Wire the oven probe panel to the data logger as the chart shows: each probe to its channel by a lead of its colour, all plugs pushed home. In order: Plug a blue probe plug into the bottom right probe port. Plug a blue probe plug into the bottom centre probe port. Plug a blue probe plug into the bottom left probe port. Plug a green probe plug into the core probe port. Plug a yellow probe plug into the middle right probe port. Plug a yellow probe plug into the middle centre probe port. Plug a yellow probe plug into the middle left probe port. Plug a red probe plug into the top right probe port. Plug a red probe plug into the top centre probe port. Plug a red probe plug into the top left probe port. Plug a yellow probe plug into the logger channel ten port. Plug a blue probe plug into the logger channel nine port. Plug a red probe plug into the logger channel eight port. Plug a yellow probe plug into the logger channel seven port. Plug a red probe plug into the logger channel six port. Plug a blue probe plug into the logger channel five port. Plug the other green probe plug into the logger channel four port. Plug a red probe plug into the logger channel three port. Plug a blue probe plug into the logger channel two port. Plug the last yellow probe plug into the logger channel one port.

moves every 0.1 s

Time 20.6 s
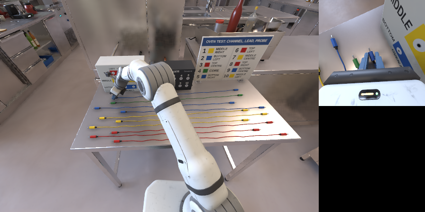C546 R426646415451586516531500595014e496556332 E503546

R499505497
hold
hold
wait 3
R502493497499502499500
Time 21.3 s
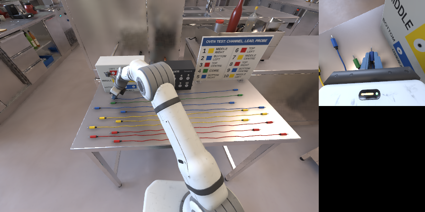C546 R426646415452586516531500595013e496556332 E503546

R506481496499504499500
R510473496500509500500
R513475496500513500500
R514478496500516500500
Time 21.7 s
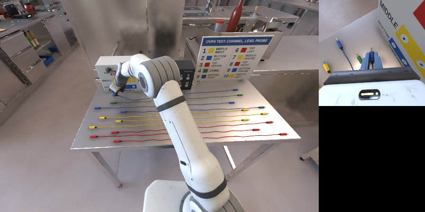C546 R429637413454586521543500590013e499548327 E503546

R515479496500518500500
R517480495500519500500
R517482495500519500500
R517485495500519500500
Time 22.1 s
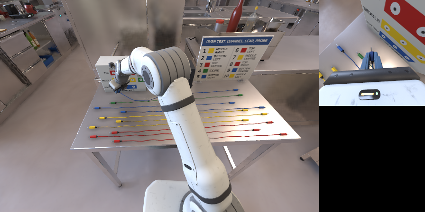C546 R436629411461586533566501575013e503539319 E503546

R517489495500519500500
R517494495500519499500
R518498495500519499500
R518503494500519500500
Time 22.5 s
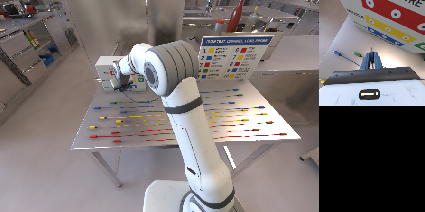C546 R444626409473586543584500554013e505534313 E503546

R518507494501519500500
R517510495501519500500
R516512496500519500500
R515512497500519500500
